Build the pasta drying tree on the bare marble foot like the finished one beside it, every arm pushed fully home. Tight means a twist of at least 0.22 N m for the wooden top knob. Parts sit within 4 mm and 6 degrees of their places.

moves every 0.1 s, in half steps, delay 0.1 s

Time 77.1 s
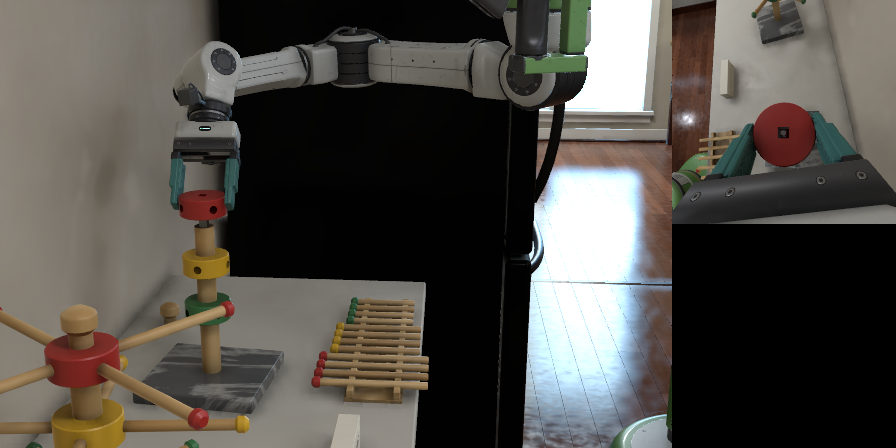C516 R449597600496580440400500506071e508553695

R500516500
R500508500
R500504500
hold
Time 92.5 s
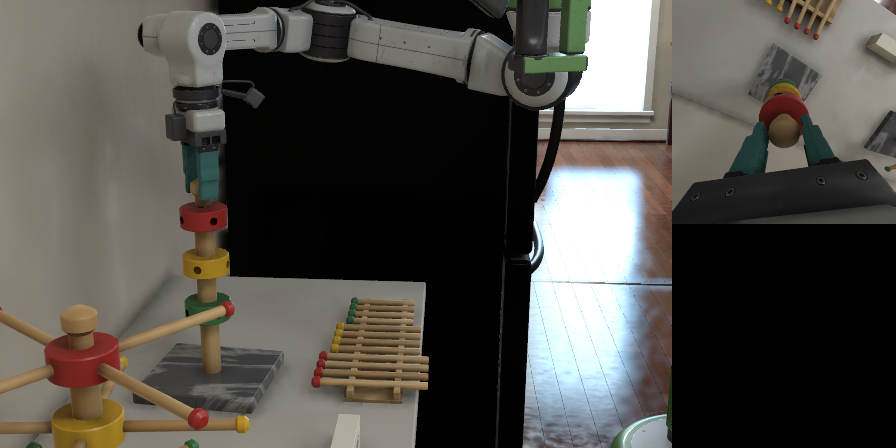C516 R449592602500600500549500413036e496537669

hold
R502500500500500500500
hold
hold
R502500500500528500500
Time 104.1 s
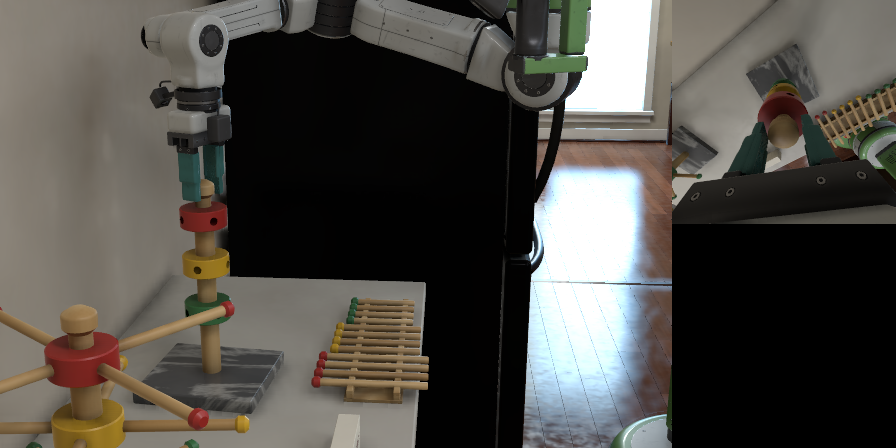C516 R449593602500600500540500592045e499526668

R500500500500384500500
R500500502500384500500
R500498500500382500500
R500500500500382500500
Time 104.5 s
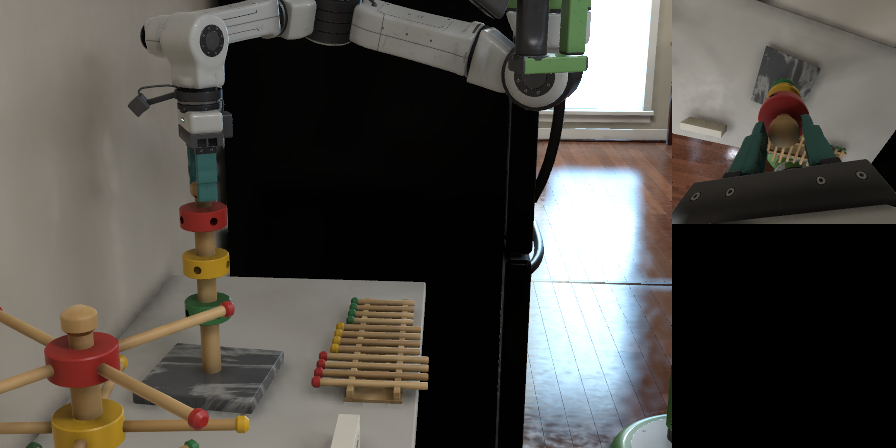C516 R449593602500600500457500590045e498529669

R500500500500382500500
R500500502500382500500
R500498500500384500500
R500498500500384500500
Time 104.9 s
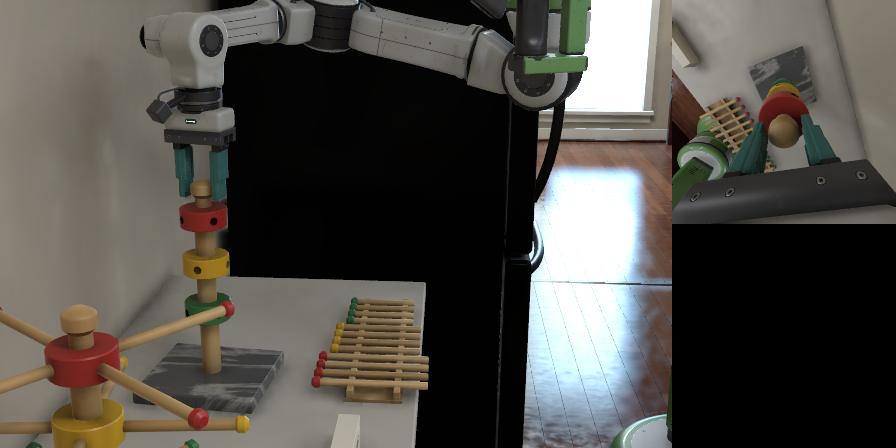C516 R449593602500600500403500526045e497533670

R500500500500382500500
R500500500500382500500
R500500500500382500500
R500498498500382500500
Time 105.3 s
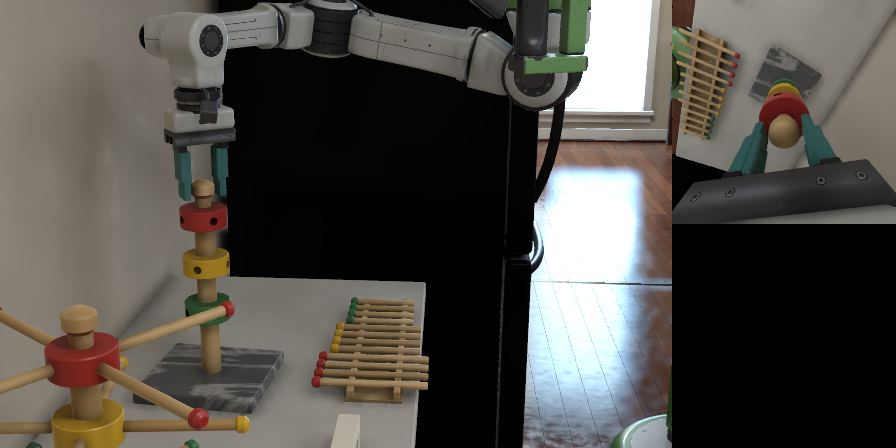C516 R449593602500600500417500444045e497535670

R500498498500384500500
R500498500500384500500
R500500500500382500500
R500500500500386500500
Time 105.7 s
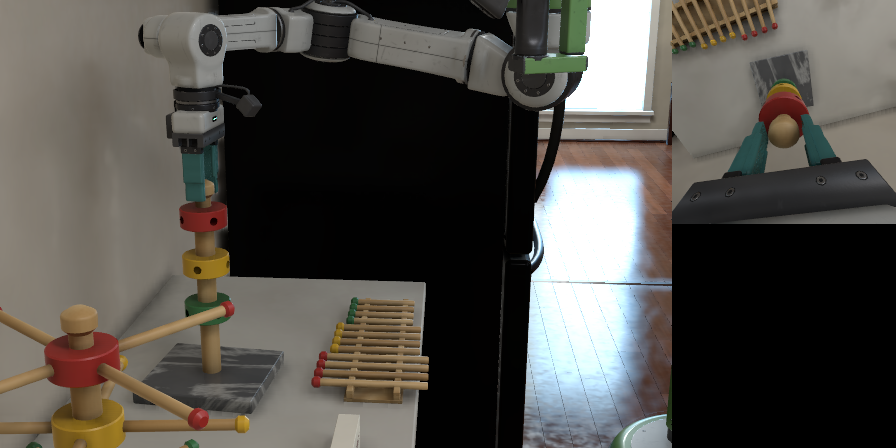C516 R449593602500600500488500401045e496537670

R502500498500402500500
R502500500500424502460
R500498500500458502460
R500498500502488500460
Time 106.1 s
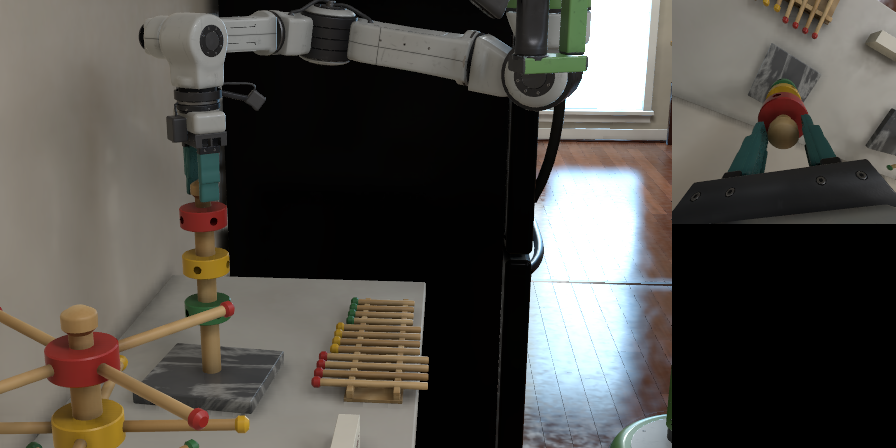C516 R449593602500600500552500415045e496539670

hold
R500500500500502500500
R500500502500502500462
hold
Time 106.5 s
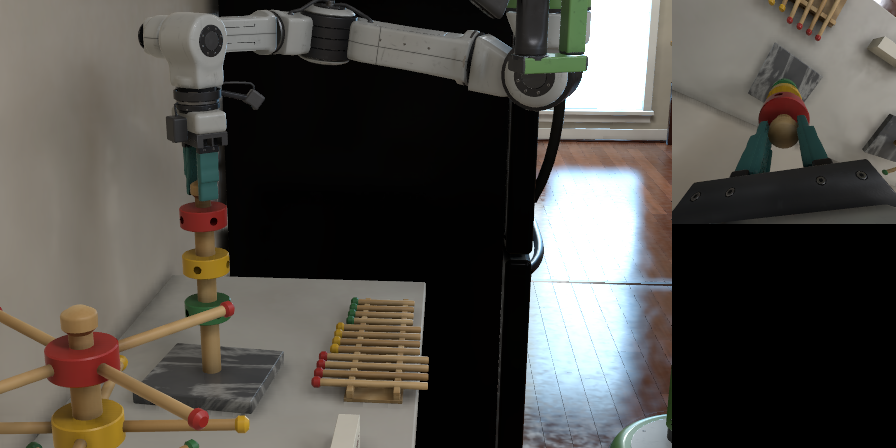C516 R449593602500600501552500414034e496538669

hold
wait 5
R502502500498528500500
R502502500498560500500
R502502502500588500500
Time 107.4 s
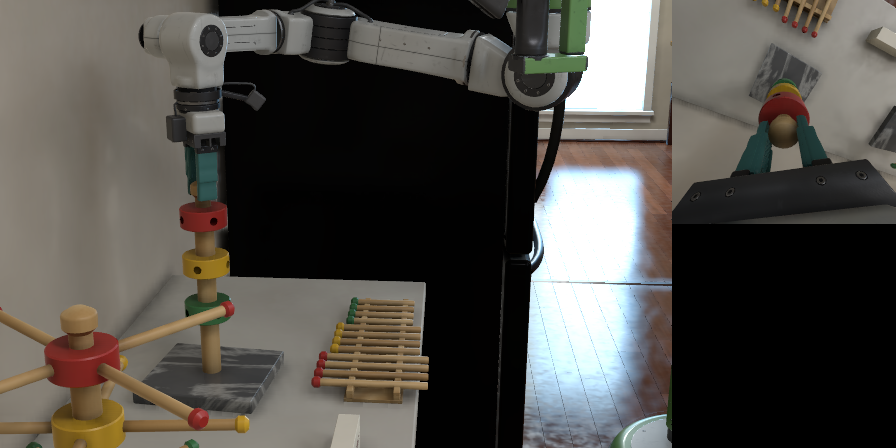C516 R449593602499600500533500406034e496538670

R502502502500608500500
R502502502500616500500
R502502502498618500500
R502502502498618500500
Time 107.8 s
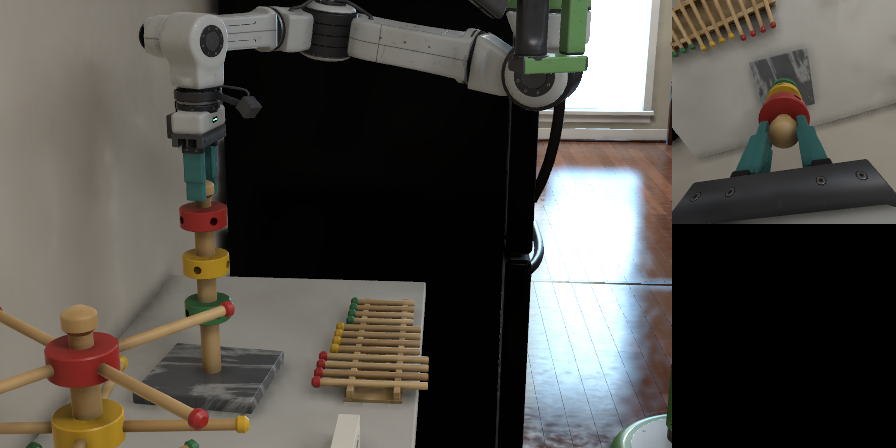C516 R449593602500600500464500407034e496537670

R502502502498618500500
R502502500498620500500
R502502500498620500500
R502502500500618500500
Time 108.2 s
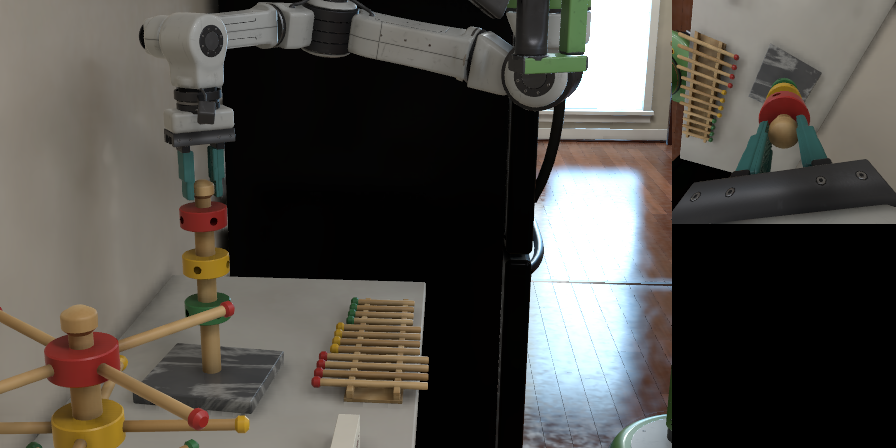C516 R449593602500600500403500477034e497535670

R502502502500618500500
R502502502500618500500
R502502502500618500500
R502502500500618500500
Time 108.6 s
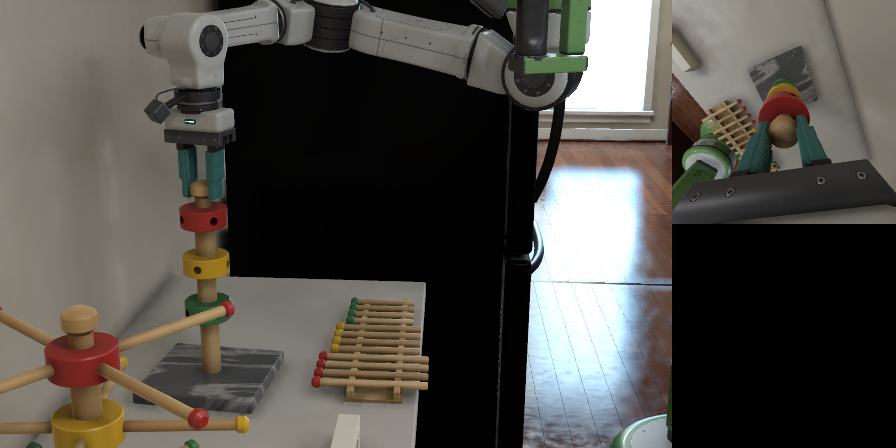C516 R449593602500600500419500558034e497532669

R502502500500618500500
R502502500500618500500
R502502500500618500500
R502502500500618500500
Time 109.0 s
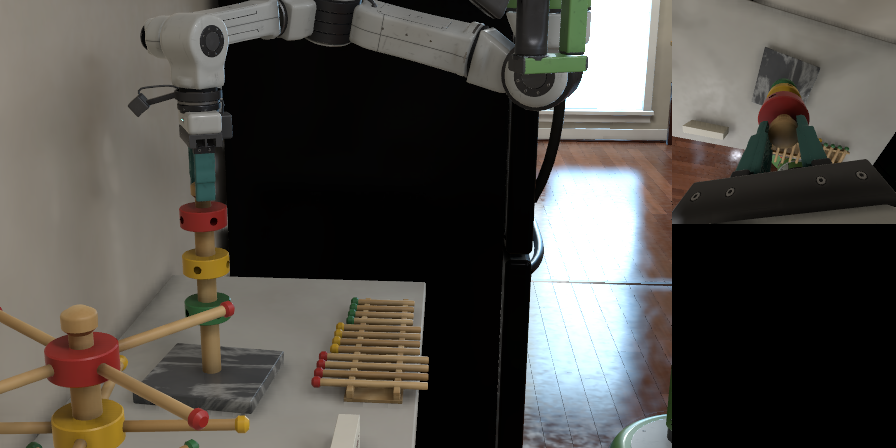C516 R449593602500600500491500600034e498529669

R502502500500618500500
R502502500500618500500
R502502500500618500500
R502502500500618500500
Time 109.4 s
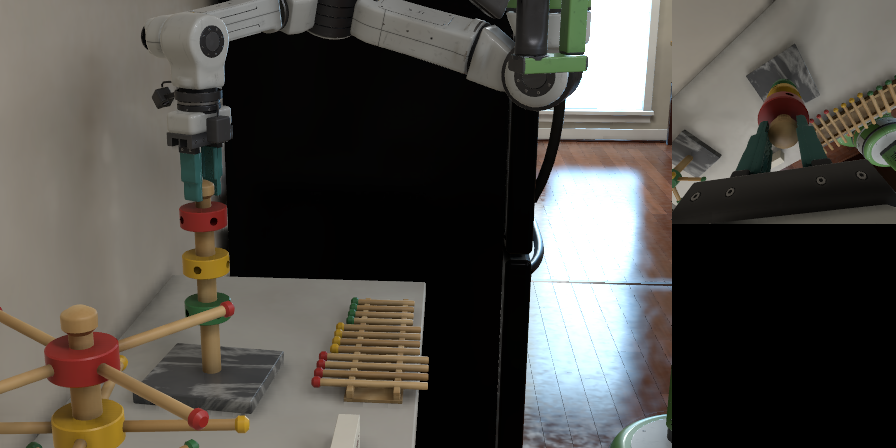C516 R449593602500600500570500571034e499525668

R502502500498618500500
R502502500498618500500
R500502500500614500500
R500502500500598500500
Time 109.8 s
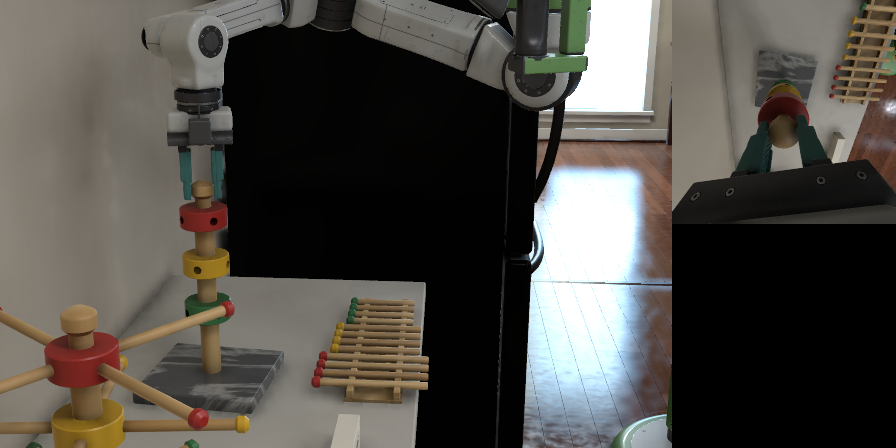C516 R449593602500600500600500494034e499522666

R502502500500576500511
R502502500500540500500
R502502500500506500500
R502502500500470500500
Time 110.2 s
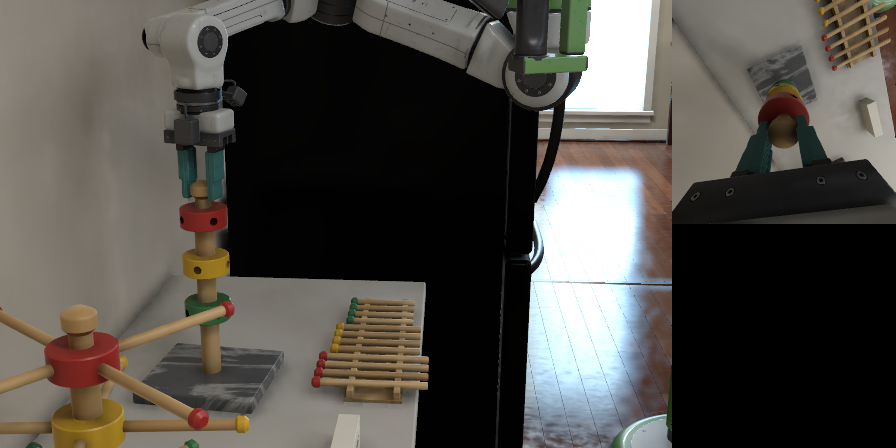C516 R449593602500600500592500461035e500520666

R500500500500440500500
R500498500500410500500
R500498500500390500500
R502498500500382500500
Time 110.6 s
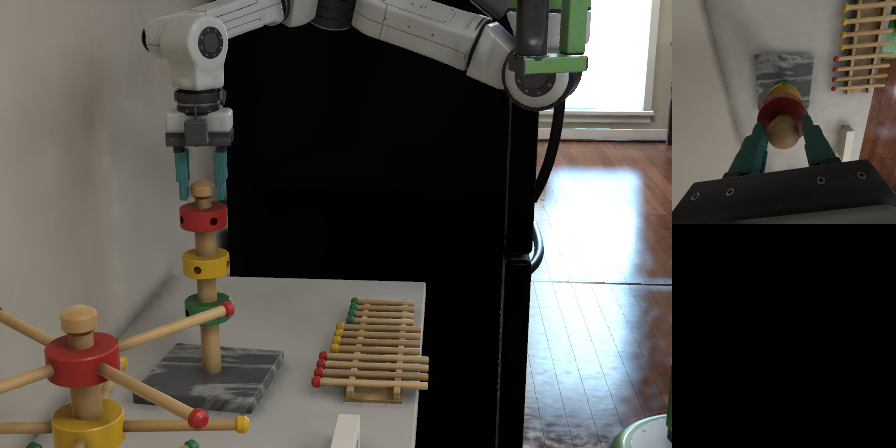C516 R449593602500600500598500521045e499523667

R502500502500382500500
R500500502500382500500
R500500502500380500500
R500500500500380500500
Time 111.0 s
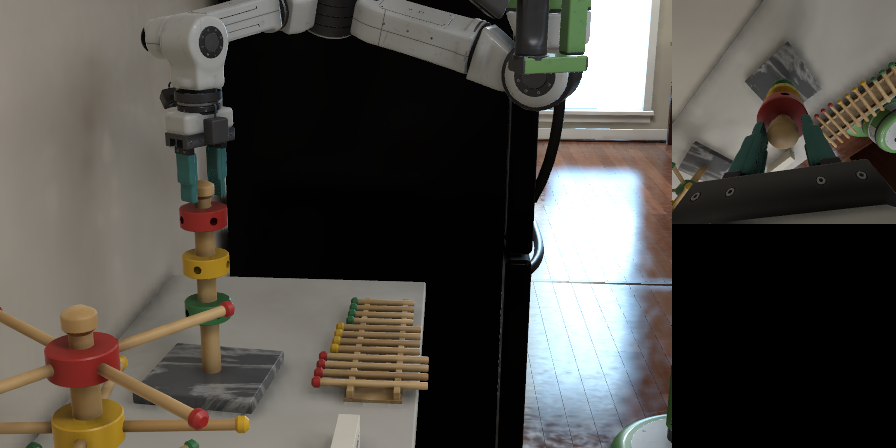C516 R449593602500600500557500582045e499526668

R502498500500380500500
R500498500500380502500
R500500502500380502500
R500500500500380500500
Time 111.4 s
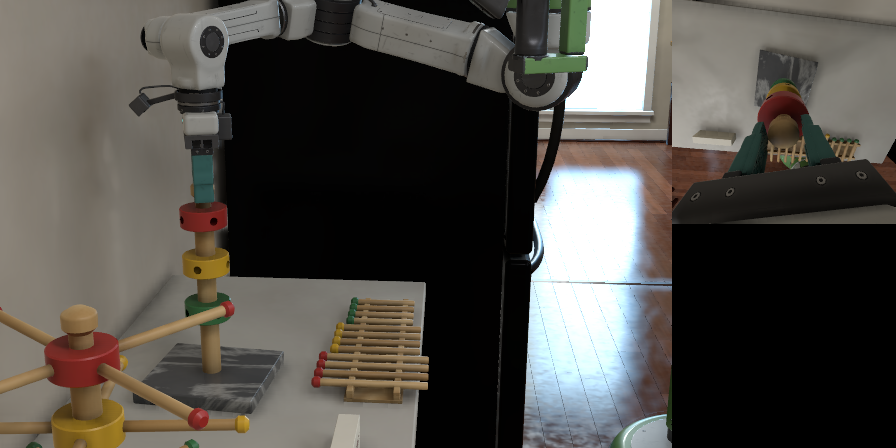C516 R449593602500600500472500596045e498530669

R500500500500380500500
R500500500500380500500
R500500500502380500500
R500498500500380500500
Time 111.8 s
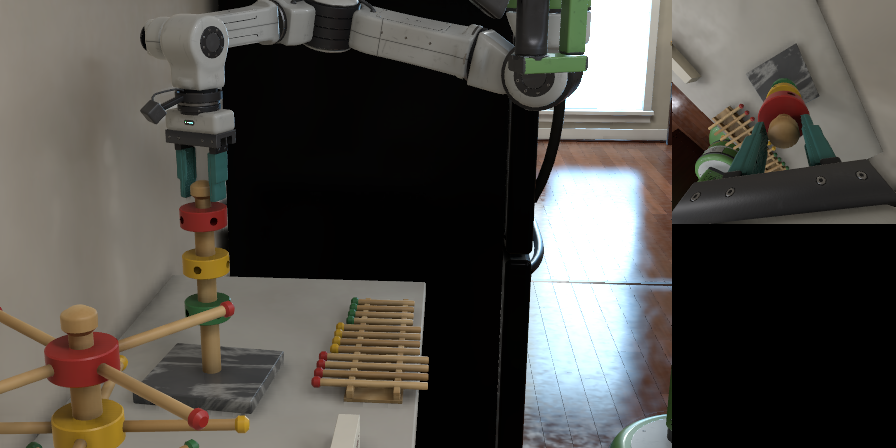C516 R449594603500600500405500530045e497533670

R500498500500380500500
R500498500500380500500
R500500498500384500500
R500500500500400500500
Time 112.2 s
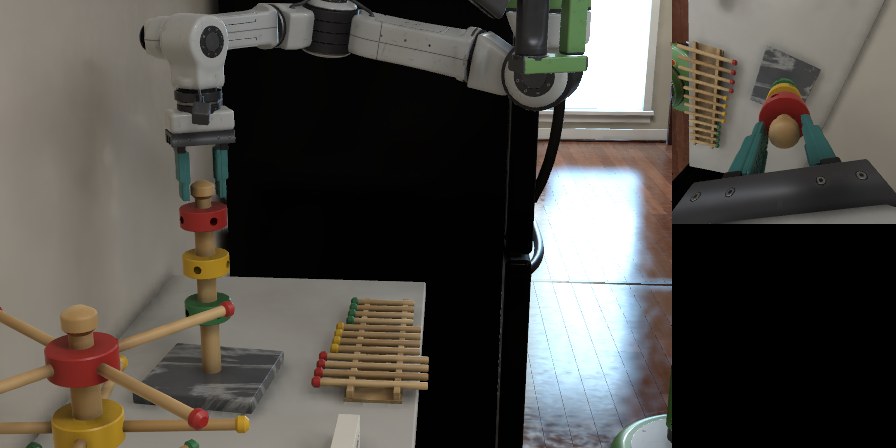C516 R449593602500600500411500455045e497535670

R500500500500422500460
R500500500502458500460
R500500500500488500460
R500498500500502500500
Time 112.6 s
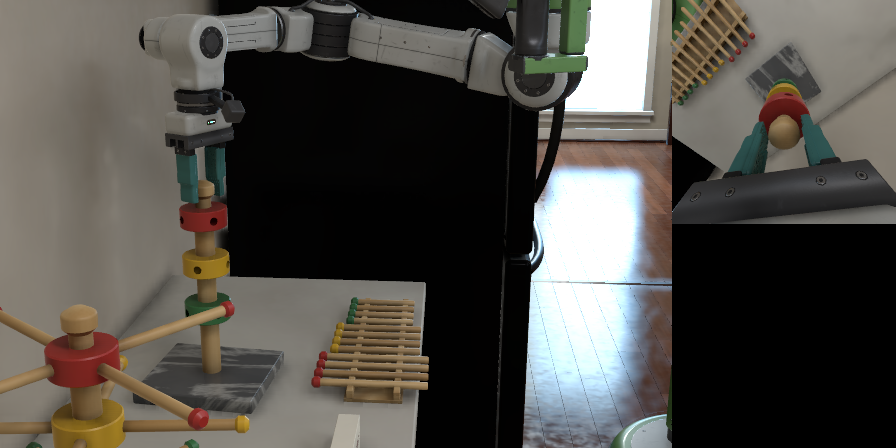C516 R449594602500600500440500420045e497537670

R500498502500502500460
hold
hold
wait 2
R502498500500528500500
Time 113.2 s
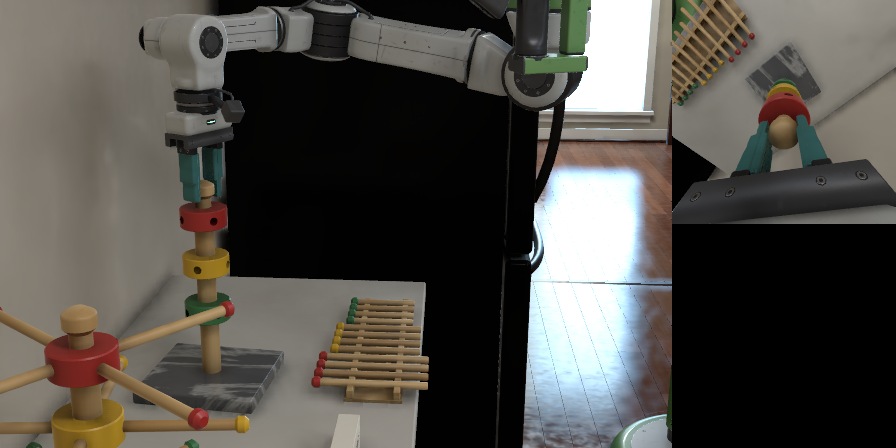C516 R449593602500600500439500420034e497537670

R502498502500556500500
R502498502500582500500
R502498502500600500500
R502498502500608500500
